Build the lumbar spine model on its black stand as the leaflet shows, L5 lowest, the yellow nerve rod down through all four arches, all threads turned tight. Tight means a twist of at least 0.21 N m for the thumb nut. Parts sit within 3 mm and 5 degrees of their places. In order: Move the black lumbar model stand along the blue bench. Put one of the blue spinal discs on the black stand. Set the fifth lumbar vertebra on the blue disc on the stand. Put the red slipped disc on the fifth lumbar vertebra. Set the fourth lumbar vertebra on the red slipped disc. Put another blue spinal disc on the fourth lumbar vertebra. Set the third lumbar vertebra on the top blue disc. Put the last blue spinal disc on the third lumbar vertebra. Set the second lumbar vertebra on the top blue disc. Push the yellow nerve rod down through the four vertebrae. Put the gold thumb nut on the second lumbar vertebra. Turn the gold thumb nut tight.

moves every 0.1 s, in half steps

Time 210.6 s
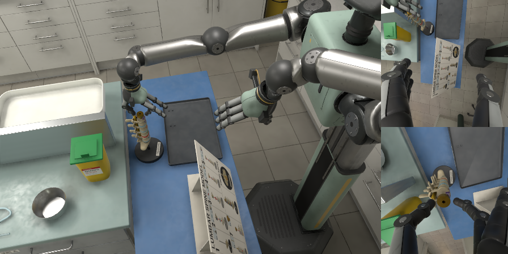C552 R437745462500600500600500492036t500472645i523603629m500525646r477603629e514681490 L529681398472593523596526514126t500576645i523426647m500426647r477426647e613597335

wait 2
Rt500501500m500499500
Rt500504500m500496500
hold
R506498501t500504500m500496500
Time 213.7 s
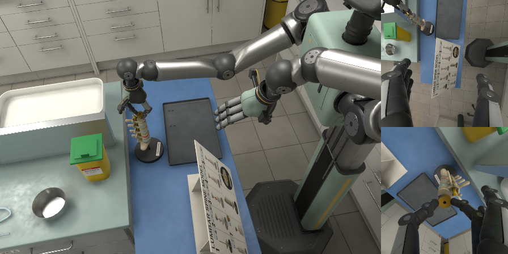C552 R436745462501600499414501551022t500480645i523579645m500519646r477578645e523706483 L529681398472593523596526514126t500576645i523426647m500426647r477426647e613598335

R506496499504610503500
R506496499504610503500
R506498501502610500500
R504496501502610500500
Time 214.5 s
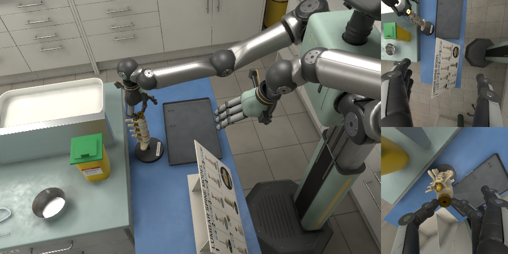C552 R437745462500600499559501581022t500480645i523579645m500520646r477578645e521699480 L529681398472593523596526514126t500576645i523426647m500426647r477426647e613598335

R506496501502610500500
R506496501502612500500
R508496499504612501500
R508496499504610499500e497460483
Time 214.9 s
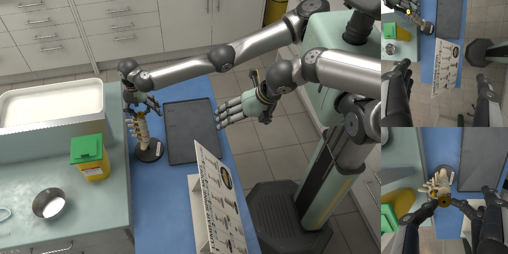C552 R437745462500600500599500510022t500479645i523579645m500518646r477578645e519689474 L529681398472593523596526514126t500576645i523426647m500426647r477426647e613598335

R506496499502610500500e496466489
R506496501502604500500
R506494501502564500500
R506496501500520500500
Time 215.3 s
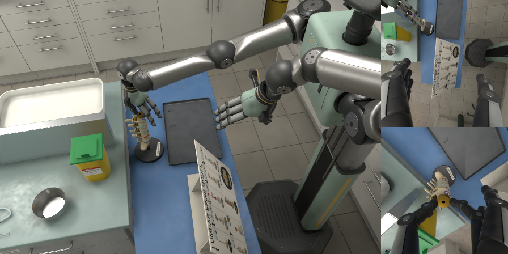C552 R437745462500600500588500452022t500478645i523579645m500518646r477578645e519683473 L529681398472593523596526514126t500576645i523426647m500426647r477426647e613598335

Ri500499500m500486495r500499500
hold
Rt500508497m500490496
Rt500503499i500501500m500496499r500501500
Rt500499500m500501500
hold
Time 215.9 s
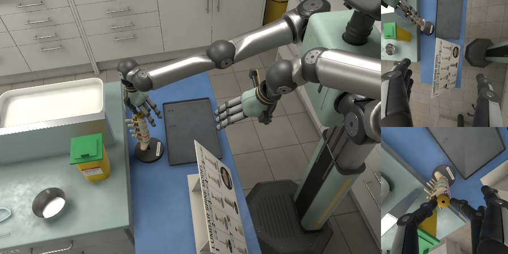C552 R437745462500600500588500452025t500476645i523579645m500519646r477578645e519683473 L529681398472593523596526514126t500576645i523426647m500426647r477426647e613598335

Rm500501500
Rt500500499m500501500
Rt500498500m500503500
Rt500495500i500508496m500506500r500508496
Rt500495500i500514492m500506500r500514492
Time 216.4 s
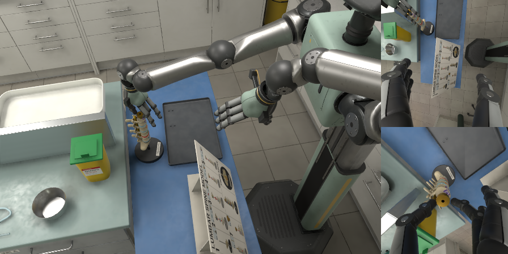C552 R437745461500600500588500452030t500474645i523580644m500521646r477580644e519683473 L529681398472593523596526514126t500576645i523426647m500426647r477426647e613598335

Rt500497500i500518489r500515491
R505498505500494500500t500500499i500513491r500513491
R505498505500454500500t500501500i500510492r500511492
R505498505500412500500i500506495r500508493e501520506
